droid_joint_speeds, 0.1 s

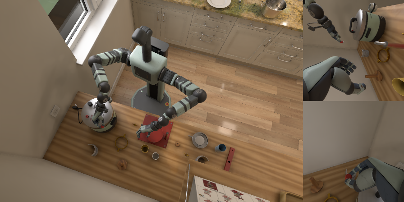R joints 128 14 73 78 65 4 30, 637 -26 333, 34 56 -76, 78 -61 -10, 5, tips 13 26 104, 13 49 105, 6 38 53, -8 36 47. L joints 151 61 41 108 31 -17 -108, 548 248 284, 53 6 -85, -36 92 -16, 44, tips 13 -10 104, 18 -67 105, 3 -67 105, -10 -68 102. Torso joints 746. Base. Camera 738 422 1527, -33 -19 -93, -49 87 0

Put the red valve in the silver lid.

[-0.01, -0.01, 0.00, -0.02, 0.00, 0.00, -0.01, 1.00, 0.000, 0.000, 0.000, 0.000, 0.000, 0.000, 0.000, 0.000, 0.000, 0.000, 0.000, 0.000, -0.01, -0.01, 0.00, -0.01, -0.01, 0.00, 0.00, 0.45, 0.000, 0.000, 0.000, 0.000, 0.000, 0.000, 0.000, 0.000, 0.000, 0.000, 0.000, 0.000, 0.000, 0.079, -0.203, 0.02]
